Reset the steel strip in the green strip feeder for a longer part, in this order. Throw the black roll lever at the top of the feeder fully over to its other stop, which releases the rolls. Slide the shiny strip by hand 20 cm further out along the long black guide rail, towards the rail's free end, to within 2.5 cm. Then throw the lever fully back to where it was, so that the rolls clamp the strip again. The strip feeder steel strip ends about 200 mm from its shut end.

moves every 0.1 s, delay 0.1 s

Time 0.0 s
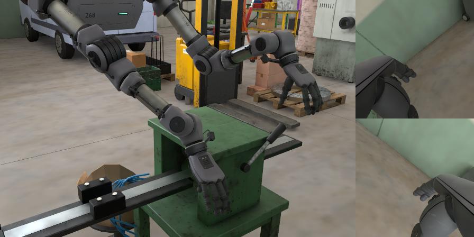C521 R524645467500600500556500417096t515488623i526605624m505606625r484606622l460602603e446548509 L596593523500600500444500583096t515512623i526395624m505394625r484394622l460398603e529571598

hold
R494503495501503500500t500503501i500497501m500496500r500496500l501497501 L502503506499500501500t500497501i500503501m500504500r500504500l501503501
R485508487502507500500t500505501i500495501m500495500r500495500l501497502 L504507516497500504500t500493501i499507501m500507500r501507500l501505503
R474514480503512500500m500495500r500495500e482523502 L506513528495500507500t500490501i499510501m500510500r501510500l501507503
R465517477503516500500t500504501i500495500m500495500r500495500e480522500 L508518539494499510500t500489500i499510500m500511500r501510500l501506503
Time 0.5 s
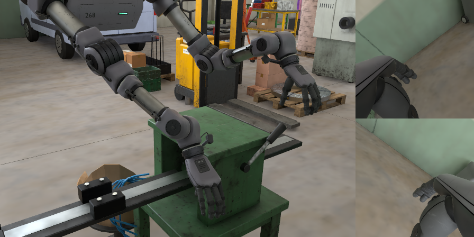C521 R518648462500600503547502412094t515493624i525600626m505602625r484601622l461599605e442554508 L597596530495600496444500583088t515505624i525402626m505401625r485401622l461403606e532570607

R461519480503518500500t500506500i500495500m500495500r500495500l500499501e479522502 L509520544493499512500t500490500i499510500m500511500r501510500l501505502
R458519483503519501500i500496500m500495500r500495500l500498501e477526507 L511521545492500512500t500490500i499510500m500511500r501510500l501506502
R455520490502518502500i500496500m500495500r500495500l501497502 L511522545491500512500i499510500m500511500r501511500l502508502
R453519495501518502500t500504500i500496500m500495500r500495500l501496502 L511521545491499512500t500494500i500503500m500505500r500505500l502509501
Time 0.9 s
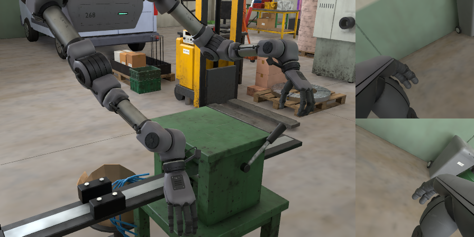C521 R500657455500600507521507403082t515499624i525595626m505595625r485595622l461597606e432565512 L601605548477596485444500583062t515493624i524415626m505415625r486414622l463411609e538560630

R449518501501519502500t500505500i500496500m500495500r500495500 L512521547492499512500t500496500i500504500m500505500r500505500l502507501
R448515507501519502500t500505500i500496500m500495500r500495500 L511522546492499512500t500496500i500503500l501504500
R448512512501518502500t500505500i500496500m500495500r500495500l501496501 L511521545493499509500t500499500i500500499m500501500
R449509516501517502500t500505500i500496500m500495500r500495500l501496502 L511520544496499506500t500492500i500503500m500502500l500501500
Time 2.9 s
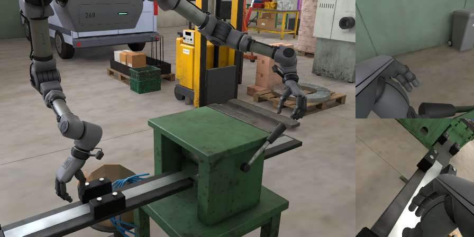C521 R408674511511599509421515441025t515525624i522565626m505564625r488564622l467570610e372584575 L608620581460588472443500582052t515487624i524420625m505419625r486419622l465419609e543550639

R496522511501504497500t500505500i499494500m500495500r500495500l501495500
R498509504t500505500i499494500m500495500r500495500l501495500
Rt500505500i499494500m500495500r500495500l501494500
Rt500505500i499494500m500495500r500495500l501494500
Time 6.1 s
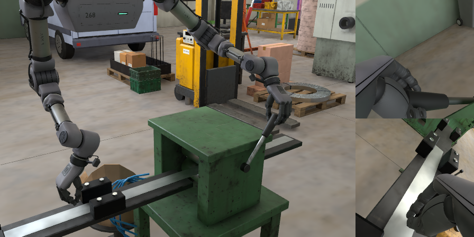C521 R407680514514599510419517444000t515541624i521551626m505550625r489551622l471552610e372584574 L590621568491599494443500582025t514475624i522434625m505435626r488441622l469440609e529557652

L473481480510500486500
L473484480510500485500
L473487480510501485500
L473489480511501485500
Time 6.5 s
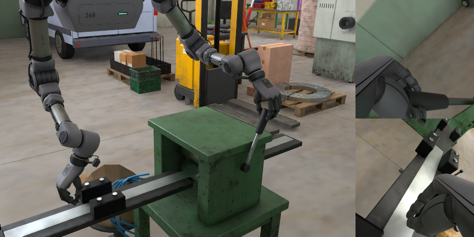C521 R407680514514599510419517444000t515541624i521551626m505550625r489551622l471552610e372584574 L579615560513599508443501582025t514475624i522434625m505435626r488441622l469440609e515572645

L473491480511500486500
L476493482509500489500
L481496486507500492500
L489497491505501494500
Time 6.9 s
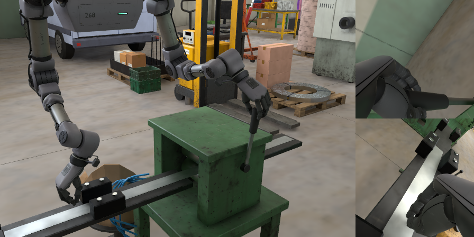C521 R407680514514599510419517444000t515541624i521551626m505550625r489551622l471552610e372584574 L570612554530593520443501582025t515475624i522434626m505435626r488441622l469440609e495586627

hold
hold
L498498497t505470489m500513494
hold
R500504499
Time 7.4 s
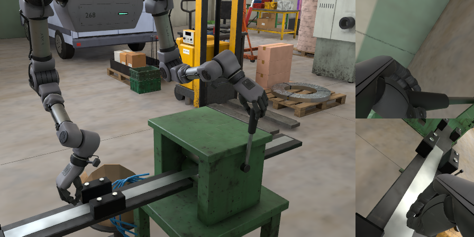C521 R408680514514599510419517444000t515541624i521551626m505550625r489551622l471552610e372584574 L569612554533592522443501582025t514475624i522434626m505434626r488441622l469440609e492587625

R500510500 L499498497500500501500
R501516500
R502519500
R502519500
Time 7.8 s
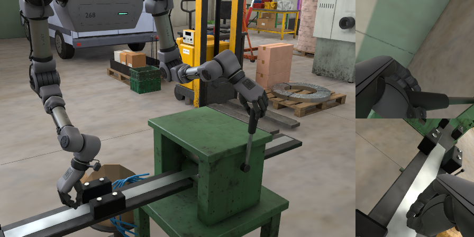C521 R408686514514599510419517444000t515541624i521551626m505550625r489551622l471552610e374585571 L569612554532592522443500582025t514475624i522434626m505434626r488441622l469440609e492586624

R501518500
R497513498499501501500
R493509496499501502500t501505499
R486508491498500504500t502512497i500499500m500501500 Lt506470489
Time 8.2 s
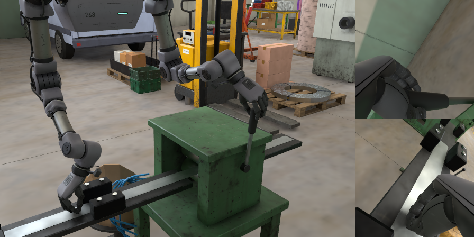C521 R408690513514599508418516444000t513537625i520546623m505548624r489551622l471552610e375586568 L569612554532592522443500582025t515475624i522434626m505435626r488441622l469440609e492586625

R477508485496499507500t504524491i500494497m500497499
R471508483494500510500t508540482i499488494m500494497
R467509482494500511500t508537485i499493496m500496498
R467509483494500511500t509536483i499493496m500496497
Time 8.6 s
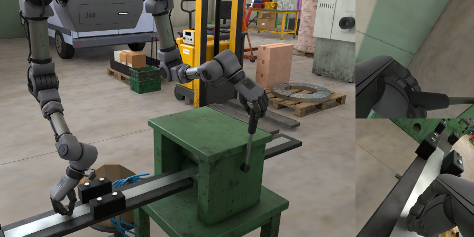C521 R399689506505600502418505443000t510540624i520542622m505548624r489551622l471552610e373587565 L569612554532592522443500582026t515475624i522434625m505435626r488441622l469440609e492586625

R468509484494500510500t509532484
R470510485494500510500m500492496
R470509485494500510500
R470510485494500510500
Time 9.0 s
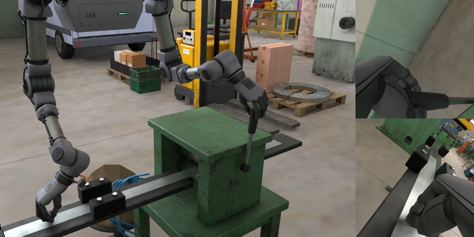C521 R387689498492600494418490443000t510544622i520543622m505551625r489551622l471552610e371587560 L569612554532592522443500582026t515475624i522434625m505435626r488441622l469440609e492586625

R469510485494500509500t508528486
R469510485495500509500
R470510485495500509500
R473509487495500508500
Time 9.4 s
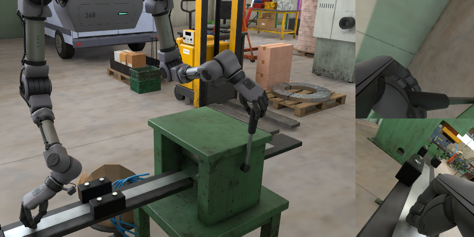C521 R375690490480597486420476445000t510546622i520543622m505554625r489551622l471552610e370588554 L569612554532592522443500582025t515475624i522434625m505435626r488441622l469440609e492586625

R478509491496500506500t508525487
R485504496498501504500
R492494501
R496485502
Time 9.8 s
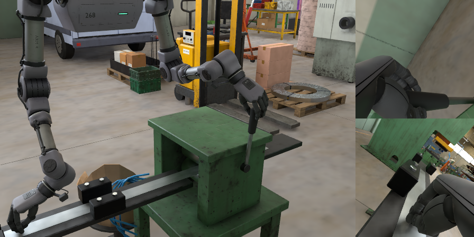C521 R369689487474595483422469446000t510547622i520543622m505554626r489551622l471552610e369588552 L569612554532592522443500582025t515475624i522434626m505435626r488441622l469440609e492587625

R499478499
R500482499
R499492500
hold
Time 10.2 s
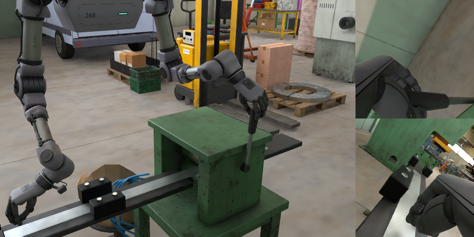C521 R369682487474595483422469446000t510546622i520543622m505554626r489551622l471552610e365586557 L569612554532592522443500582025t515475624i522434626m505435626r488441622l469440609e493587625

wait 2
Rt508522489i499493496m500489495
Rt506514494i500497499m500492497
R500500498t504505498i500502501m500494498
Rt503498500i500506502m500497499
Rt503498500i500506502 Lt506470490i498519493m500513494
hold
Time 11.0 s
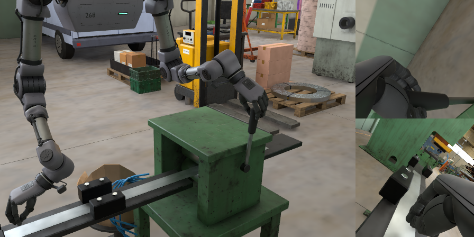C521 R369682487474595483422469446000t510543623i520545623m505553626r489551622l471552610e365586556 L569612554532592522443500582025t515475624i522434626m505435626r488441622l469440609e492586625

hold
L504499501498500503500
Rt503500500 L511500506496500507500
Rt502500500i500506503 L521502513494501510500
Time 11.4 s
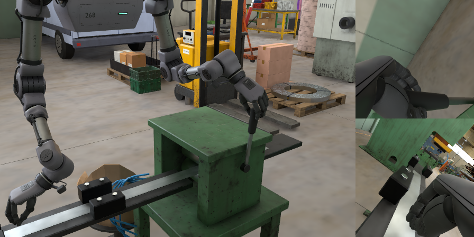C521 R368682487474595482422469446000t510542622i520545623m505553626r489551622l471552610e365586556 L570612554529594520443500582025t516476624i522434625m505435625r488441622l469440609e498584629

L528505518491501513500
Rt502501499i500503501 L531508520490500515500
L531511520490499516500
L530514520489499516500
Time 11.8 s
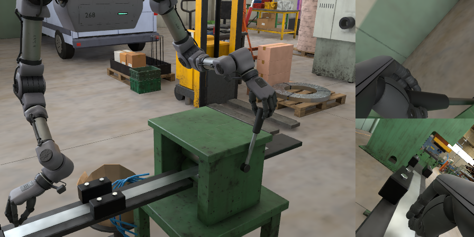C521 R368682487474595483422469446000t512541623i521551626m505552626r489551622l471552610e365586556 L580615561511599508444500583025t516476624i522435625m505436625r488441622l469440609e520568648

Rt500502500i500499500 L530516521489500516500
L530519521489499516500
Rt500507498i500496498m500497499 L528521519490499515500
Rt501511496i500494497m500496498 L527523519490499515500
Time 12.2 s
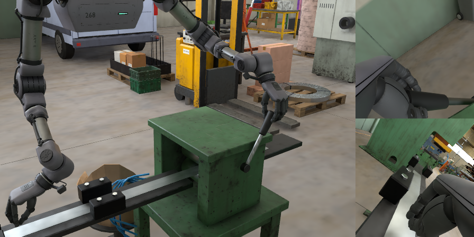C521 R369682487474595483422469446000t512541623i521551626m505552626r489551622l471552610e365586556 L591622568487599492444499583025t516476624i522435625m505436625r488441622l469440609e532556651

Rt500502500i500499500m500498500 L525524518490499515500
L523525516490499514500
L520524514491499513500
Rm500498499 L515519510493499510500
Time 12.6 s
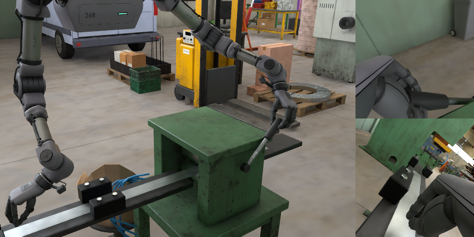C521 R368682487474595482422469446000t511541623i521550626m505551626r489551622l471552610e365586556 L600632574466591477444500583025t516476624i522435625m505436625r488441622l469440609e538558637

L512515508494499508500
L507509504496499505500
L503504502499500502500t501469489m500509496
Ri500499499 L501503501
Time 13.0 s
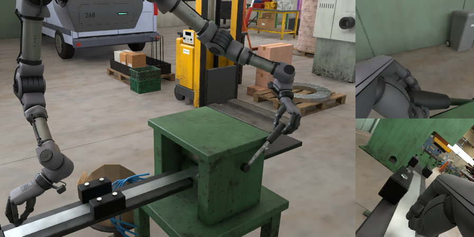C521 R369682487474595482422469446000t511541623i521549625m505551626r489551622l471552610e365586556 L603637576457585470443500582024t520476625i522435625m505438624r488441622l469440609e543557623

hold
Rm500498499 L500504500t499472491i499517494m500507497
R501495500t500499500i501507502m500503500r500505501l499504500 Lt499487497i499508498m500503499
R502487501t500485501i502520503m500518502r498517501l497513501 L500503500t500501500i500499500m500499500
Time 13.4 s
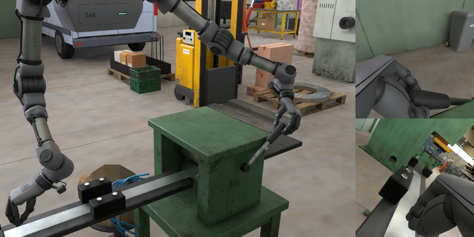C521 R369682487474595483422469446000t511540624i520547625m505551626r489551622l471552610e365586557 L603637576456585470444500583024t520476625i522435625m505439624r488441622l469440609e543557623

R503480503t498475501i503531502m500526501r497529501l495525501 L499501500501499498500r500499500l500499500
R505475504t501474500m500525499r498521500 L498498499501500498500i500499500m500498500
R507473505i501514499r499510499 L502494502501500498500t500500499i500499500r500498500l500498500
R509474506t503492499i501508498m500507498r499506499l498507499 L509490505t500502500i500499500m500498500r500497500l499497500
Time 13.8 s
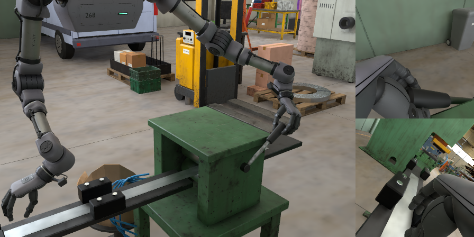C521 R370673488474595483422469446047t511515624i523577627m505578626r487577623l466576611e361584562 L603637576458586471443500583029t520478625i522432625m505436624r488440622l469439609e542558627

R511475509l499506499 L517484512t499504500i500495500m500493500r499493500l499493500
R513476509m500501500l499504499 L523477515t498505500i501492500m500488501r499488500l498489500
R513480508t501500500i500501500 L523472515t497506500i501490500m500487501r499489500l497486500
R511485508 L520469514t497507500i501489500m500488501r499486500l497486500
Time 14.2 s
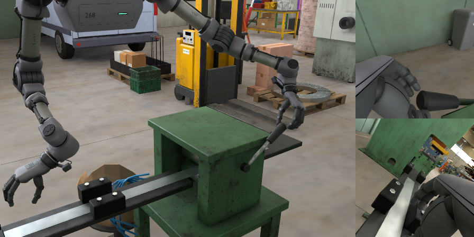C521 R375662491474595483422469446057t513511624i524582625m505582625r486582622l465582610e360583569 L611629581459587471443500582041t518483624i523426626m505427625r487430622l467430610e547551624

R507490505 L518466513t498508500i501490500m500490500r499488500l498489500
Rt501500501 L516465511i501494500r499490500
L512469508t499503500l499496500
L508477506
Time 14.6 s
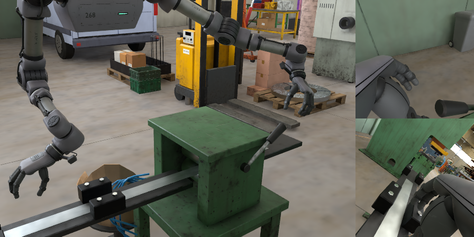C521 R378658493474595482422469446057t514511624i524582625m505582625r486582622l464583610e362583572 L618614587459587472443500582061t516491624i524415626m505415625r486416622l464417610e551544628

L505487504
R500500500 L502494501
hold
hold
